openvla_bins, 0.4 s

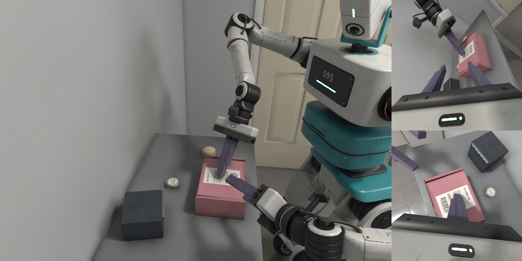R 80 131 875, -30 95 11, -79 -31 53, 0. L 116 152 727, -44 -18 88, 62 65 44, 70. Base. Camera 661, -1 -86 -52

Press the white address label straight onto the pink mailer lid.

130 126 126 128 128 128 0 115 130 98 128 117 77 139 128 128 128
